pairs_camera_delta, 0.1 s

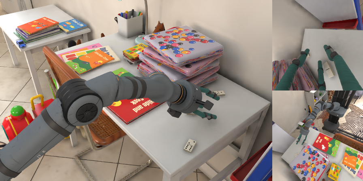R 267 59 927, 69 23 68, 18 86 -47, 64. Base. Camera 653, 0 -79 -61

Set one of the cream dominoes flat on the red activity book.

position x=+0 y=+0 z=+0 rotation rx=+0.1 ry=-0.1 rz=+0.0 | base forward=+0 left=+0 turn_left=+0.0
